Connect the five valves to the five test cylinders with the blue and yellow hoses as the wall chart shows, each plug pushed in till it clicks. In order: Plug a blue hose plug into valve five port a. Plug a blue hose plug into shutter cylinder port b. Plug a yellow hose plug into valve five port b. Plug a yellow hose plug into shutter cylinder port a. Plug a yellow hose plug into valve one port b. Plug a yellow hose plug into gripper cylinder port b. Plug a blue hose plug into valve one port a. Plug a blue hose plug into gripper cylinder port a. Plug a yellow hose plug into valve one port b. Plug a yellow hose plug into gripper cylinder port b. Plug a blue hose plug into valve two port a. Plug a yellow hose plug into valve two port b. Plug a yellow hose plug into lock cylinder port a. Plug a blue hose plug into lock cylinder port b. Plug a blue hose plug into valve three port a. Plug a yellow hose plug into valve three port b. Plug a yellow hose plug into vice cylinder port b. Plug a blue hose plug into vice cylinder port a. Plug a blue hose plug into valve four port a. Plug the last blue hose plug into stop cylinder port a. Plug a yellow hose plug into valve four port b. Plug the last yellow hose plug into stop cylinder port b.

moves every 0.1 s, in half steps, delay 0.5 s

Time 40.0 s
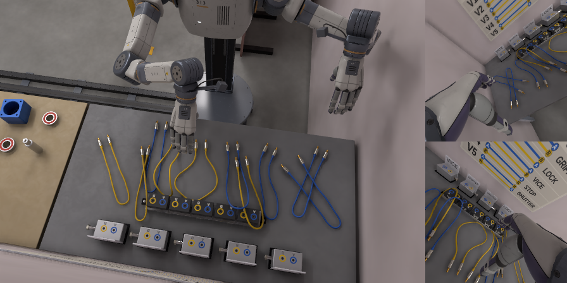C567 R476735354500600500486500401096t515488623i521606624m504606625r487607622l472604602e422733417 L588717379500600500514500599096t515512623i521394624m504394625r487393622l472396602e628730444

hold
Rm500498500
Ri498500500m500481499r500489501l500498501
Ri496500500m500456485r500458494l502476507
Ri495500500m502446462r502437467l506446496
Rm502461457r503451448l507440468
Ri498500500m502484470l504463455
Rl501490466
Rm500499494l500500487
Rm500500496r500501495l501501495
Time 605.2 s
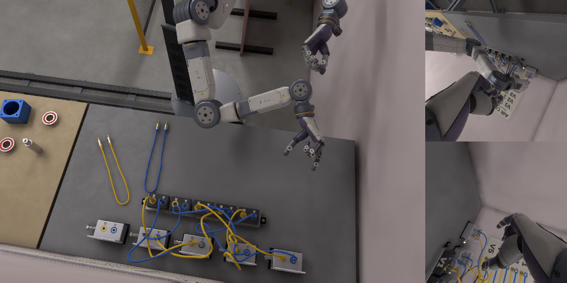C567 R563747336453544424585500448058t515497625i515596625m506543574r490540566l479539559e490751381 L579714401516497401585450516000t514453622i522449626m504451625r487449622l472447609e600691532

B425484512
B426485511
B427486511
B431488511
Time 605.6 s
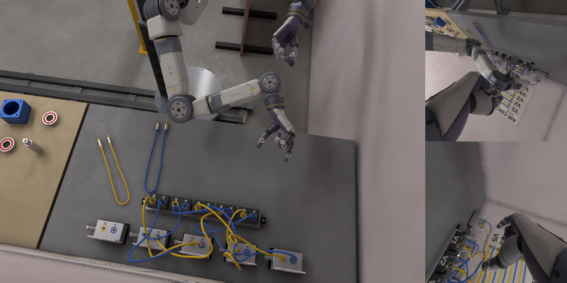C567 R540746344455544422587500450058t515497625i515596625m506543574r490540566l479539559e467751386 L555713409519497402584450518000t514453622i522449626m504451625r487449622l472447609e573691540

B434489511
B437489510
B443491508
B448492507
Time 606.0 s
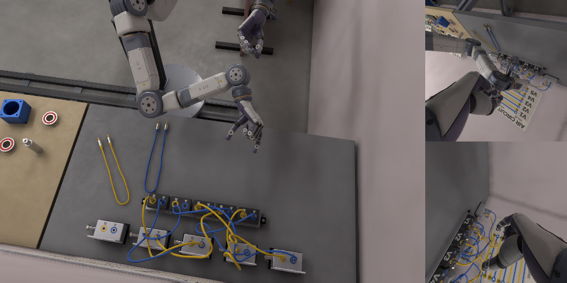C567 R515746351458544421588500453058t515497625i515596625m506543574r490540566l479539559e441751391 L527713417522497403584450521000t514453622i522449626m504451625r487449622l472447609e542691549

B455493507
B463495506
B471497504
B479497503
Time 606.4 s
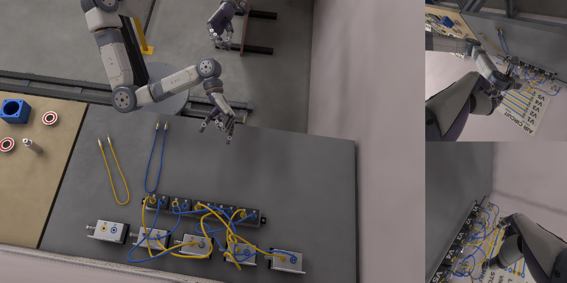C567 R493746359460544420590500455058t515497625i515596625m506543574r490540566l479539559e417751396 L504713425525497403583450524000t514453622i522449626m504451625r487449622l472447609e513691557

B487498502
hold
hold
hold
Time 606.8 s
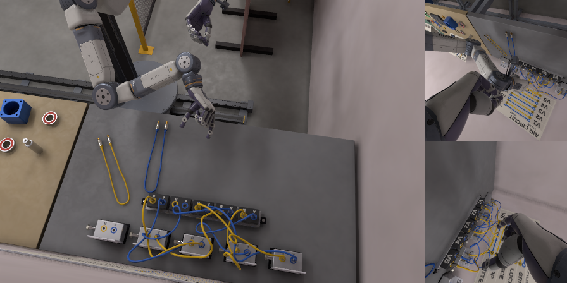C567 R478746363462544419590500457058t515497625i515596625m506543574r490540566l479539559e401751400 L487713430527497404582449525000t514453622i522449626m504451625r487449622l472447609e493691562

hold
hold
hold
hold
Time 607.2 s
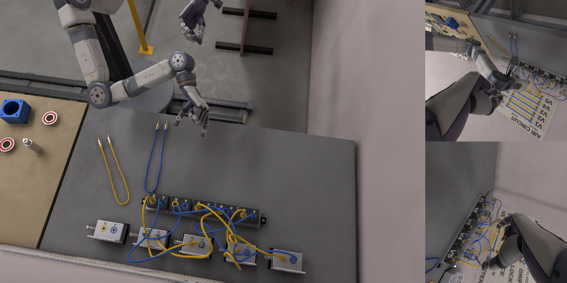C567 R474746365462544419591500458058t515497625i515596625m506543574r490540566l479539559e395751401 L483713431528497404582449525000t514453622i522449626m504451625r487449622l472447609e487691564

hold
R489514506i500497500
R476526512501498498500t501508498i500489493
R466532514508490490500t501510494i500487489
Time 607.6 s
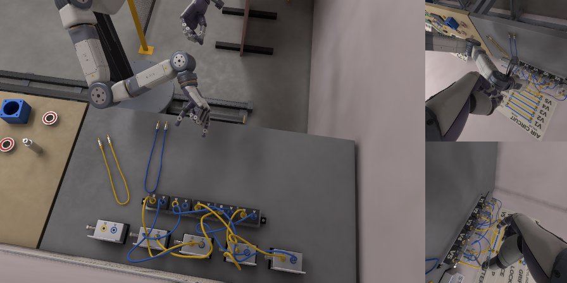C567 R475747365462544419591500457058t515497625i515596625m506543574r490540566l479539559e396751401 L484714431528497404583450525000t514453622i522449626m504451625r487449622l472447609e487691564

R464528514516482483500t500510490i501487483
R465526512520476478500t500511484i501490489
R470524511520474478500t501512487i501490494
R473522508520476478500t501513492i501490499
